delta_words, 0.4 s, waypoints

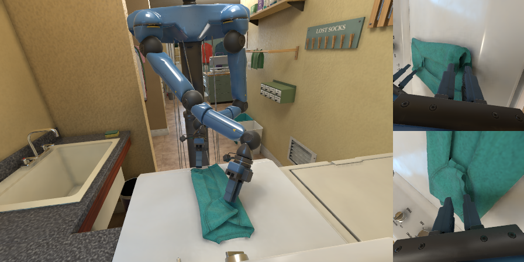R 86 491 500, -42 77 -48, 63 62 46, 20. L -24 506 739, -7 64 -76, -2 76 64, 17. Base. Camera 1478, -3 40 91, 100 7 0

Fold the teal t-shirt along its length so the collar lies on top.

R right 18 up 26 away 12 open 8 L right 26 up 22 away 21 cw 4 open 11 B500500500
